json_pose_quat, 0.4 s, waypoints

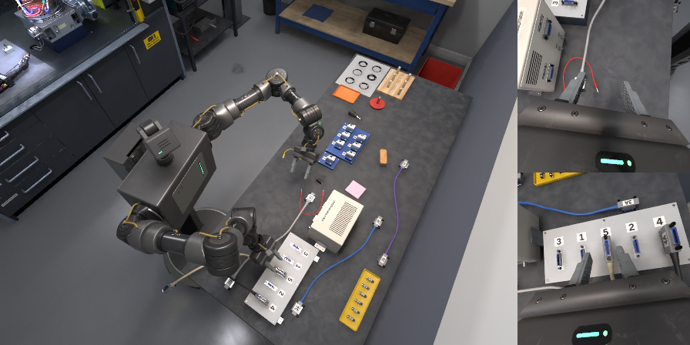R 548 -112 109, 63 -11 -76, -16 -99 1, 44. L 497 308 151, -1 -63 -78, -95 24 -18, 64. Base. Camera 632 -418 1332, -23 47 -85, 92 40 -2
{"right": {"position": [0.548, -0.112, 0.109], "rotation": [0.033, 0.936, -0.075, 0.342], "gripper": 0.044}, "left": {"position": [0.497, 0.308, 0.151], "rotation": [0.200, 0.556, -0.762, 0.264], "gripper": 0.064}, "base": [0.000, 0.000, 0.000]}

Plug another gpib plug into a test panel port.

{"right": {"position": [0.530, -0.049, 0.133], "rotation": [0.020, 0.898, 0.116, 0.423]}, "left": {"position": [0.586, 0.321, 0.071], "rotation": [0.261, 0.595, -0.728, 0.220]}}
